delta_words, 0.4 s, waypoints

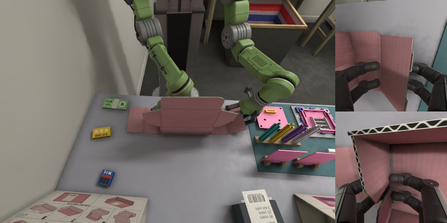R -37 657 381, -29 96 -1, 96 29 -3, 0, tips 18 -12 131, 18 4 129, -18 6 129, -18 -9 132. L 291 650 377, -34 94 0, 94 34 -1, 40, tips 18 28 130, 18 -28 130, -18 -28 131, -18 28 131. Base. Camera 661, -1 84 55, 100 1 0

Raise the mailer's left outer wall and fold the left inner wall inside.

R left 3 down 12 away 3 tipaway 1 tipleft 2t500510494i500488492m500487492r500517489 L left 38 up 3 tipright 11t500500500i500500500m500500500r500500500 B500500500
